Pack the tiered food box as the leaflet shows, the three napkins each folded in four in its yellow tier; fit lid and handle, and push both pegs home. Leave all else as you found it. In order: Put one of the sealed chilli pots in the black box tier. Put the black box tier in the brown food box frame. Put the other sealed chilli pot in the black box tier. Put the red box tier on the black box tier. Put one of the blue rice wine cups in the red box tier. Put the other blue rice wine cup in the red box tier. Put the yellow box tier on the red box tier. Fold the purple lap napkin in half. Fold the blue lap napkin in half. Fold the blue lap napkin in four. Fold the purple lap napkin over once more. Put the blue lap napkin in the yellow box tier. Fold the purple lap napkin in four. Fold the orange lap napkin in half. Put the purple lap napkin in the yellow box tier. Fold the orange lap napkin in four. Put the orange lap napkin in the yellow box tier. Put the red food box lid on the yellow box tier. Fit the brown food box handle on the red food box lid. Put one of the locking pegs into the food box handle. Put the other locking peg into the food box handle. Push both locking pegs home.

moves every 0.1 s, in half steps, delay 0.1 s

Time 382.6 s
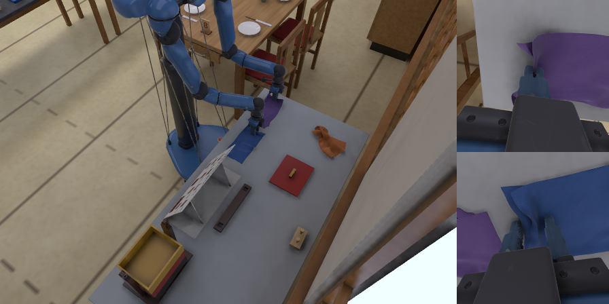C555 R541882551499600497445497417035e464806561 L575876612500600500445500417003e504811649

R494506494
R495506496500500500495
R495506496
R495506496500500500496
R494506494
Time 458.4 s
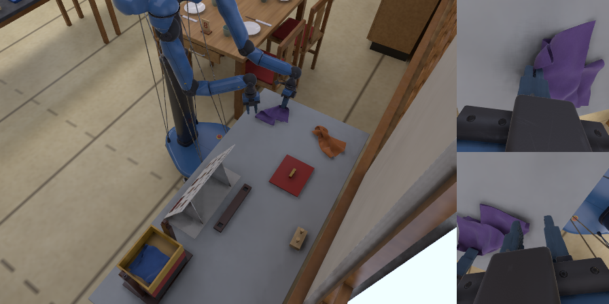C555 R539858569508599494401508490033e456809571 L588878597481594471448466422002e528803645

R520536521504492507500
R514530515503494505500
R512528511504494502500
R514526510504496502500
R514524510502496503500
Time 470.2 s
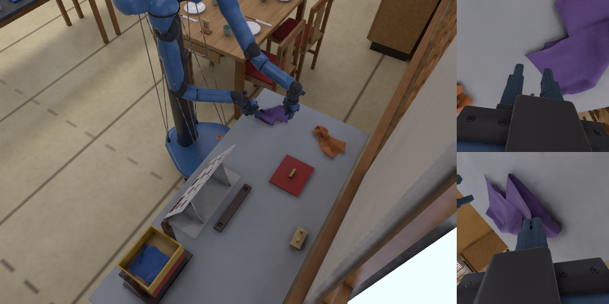C555 R550871576563577513425564484002e435811571 L591871570499600502454497589028e536789621

L500528500
L500524500
L498518501
L500512500
L500506500
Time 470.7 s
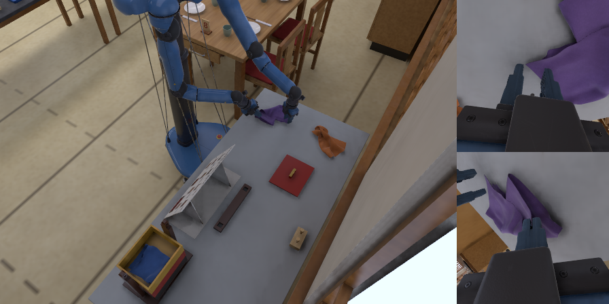C555 R550871576563577513425564484002e435811571 L592877570499600502455497589028e539786618

hold
hold
L498502501
L497504499
L499504498
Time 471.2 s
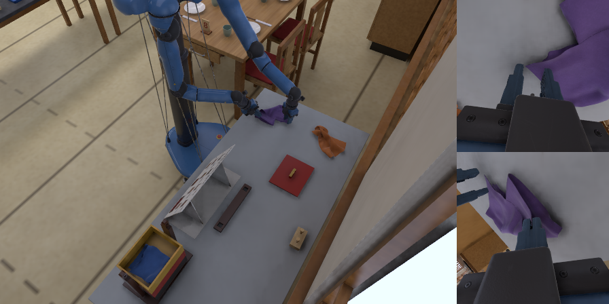C555 R550871576563577513425564484002e435811571 L591878570499600502455497589028e539786618

L499506498
L498506497
L498506497
L499506498
L497508499
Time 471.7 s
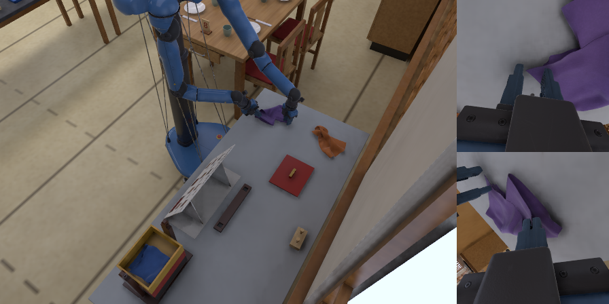C555 R550871576563577513425564484002e435811571 L591880570499600502455497589028e540784617

L498506501
L500504500
hold
hold
hold
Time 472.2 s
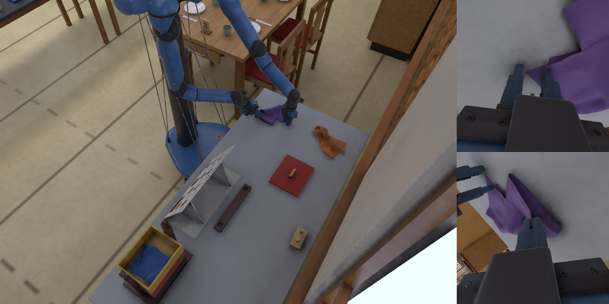C555 R550871576563577513425564484002e435811571 L591882570499600502455497589028e541782615

hold
L500504500
L500506500
L498508501
hold
L498506501
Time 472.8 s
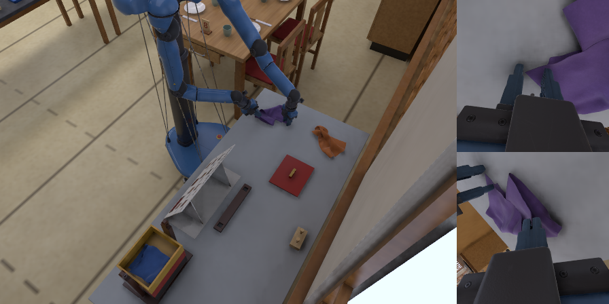C555 R550871576563577513425564484002e435811571 L591882570499600503455497589028e543779614

L498504501
hold
L498504501499500498497
L498504504
hold
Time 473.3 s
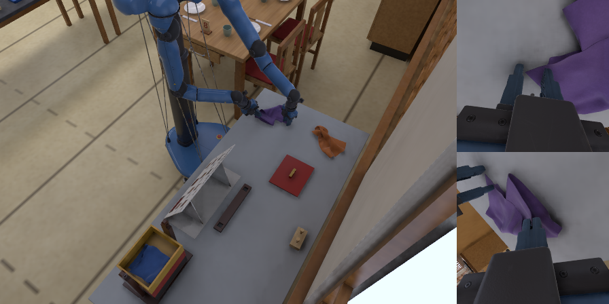C555 R550871576563577513425564484002e435811571 L591882570499600502455498589028e542782615

L496504505500500500493
L497504507500500500492
L499506506
L499506506500500500495
L497506507
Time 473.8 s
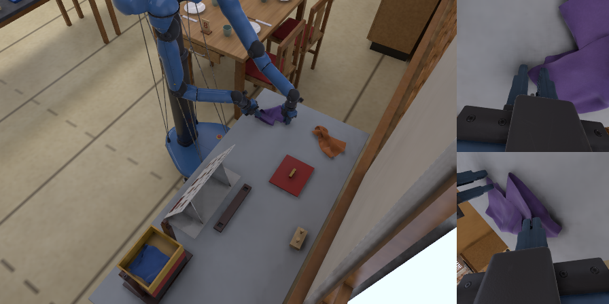C555 R550871576563577513425564484002e435811571 L590882570499600502455498589012e540784617

L497506507500500500497
L497508507
L497506507500500500497
L495506508
L497508507
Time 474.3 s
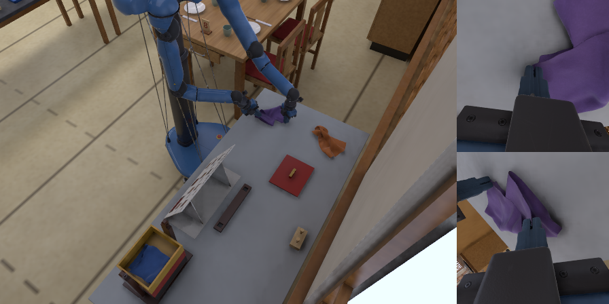C555 R550871576563577513425564484002e435811571 L590882572499600502455498589001e538787619

L495508508
hold
L497508507
hold
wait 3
L499498503500500500500
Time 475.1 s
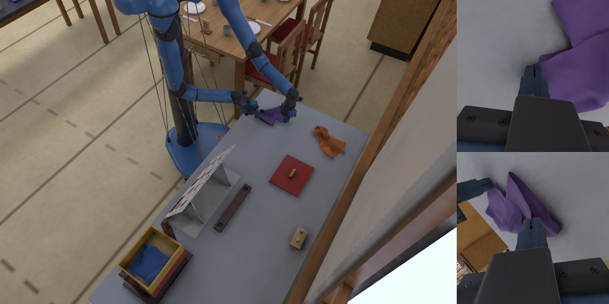C555 R550871576563577513425564484002e435811571 L590882572499600502455498589001e537788620

L497496507
L499492506499498498500
L498484504499496498500
L498480504
L498480504499498498495
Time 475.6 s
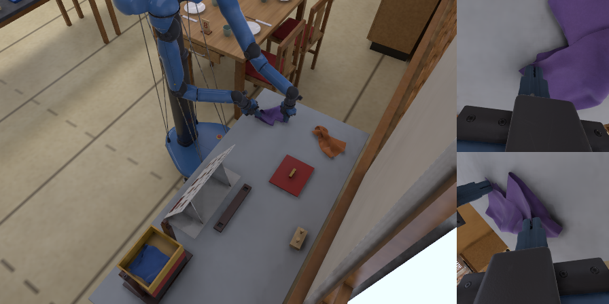C555 R550871576563577513425564484002e435811571 L589880573499600501454499589001e535791623

L498486504
L499490503498498501500
L498494501
hold
hold
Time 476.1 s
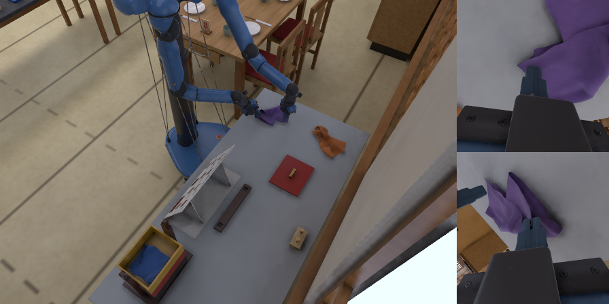C555 R550871576563577513425564484002e435811571 L589876574500600500452500588000e532794625

hold
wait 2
L502500499502502499510
L503502498502504499523
L503504498500506500500
L502504499501508502540
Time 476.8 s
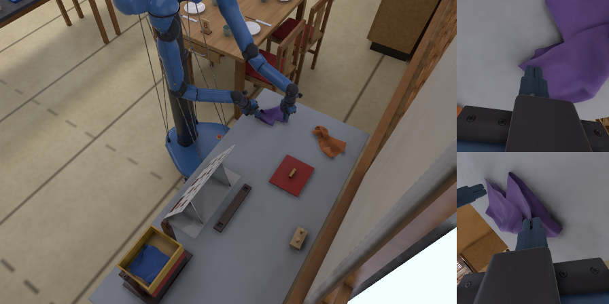C555 R550871576563577513425564484002e435811571 L589876573500600501454499589008e533793624

L503504498503508501500
L503506498503508501518
L502506499503508501500
L502508499503506501500
L502508499
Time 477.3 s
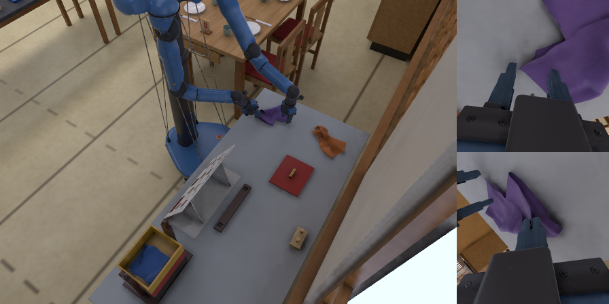C555 R550871576563577513425564484002e435811571 L590878573499600503462496592047e536790621

L500510500
L500510500
L500506500
L500506500
hold
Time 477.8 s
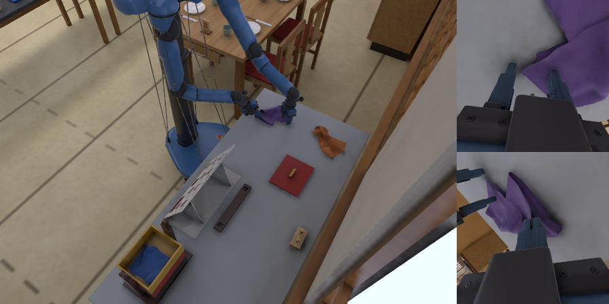C555 R550871576563577513425564484002e435811571 L590881573499600504462496592047e537788620

L500502500
hold
hold
hold
L498504501
L498506501
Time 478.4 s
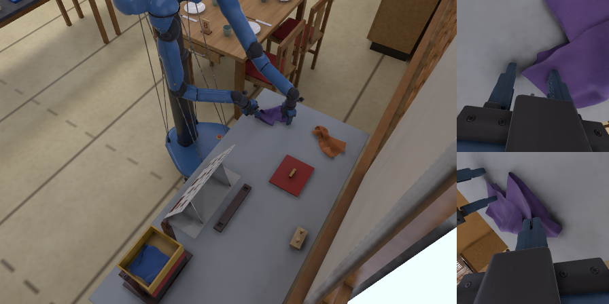C555 R550871576563577513425564484002e435811571 L590882573499600504462496592047e538787619

L500506500
L501508502
hold
hold
hold
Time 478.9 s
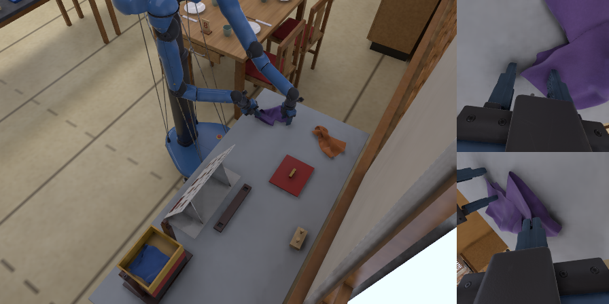C555 R550871576563577513425564484002e435811571 L590882573499600503462497592047e538787619

R502500499 L501506502500500500496
L499506503
L499504503502500499491
L498504504
L498504504500500500494
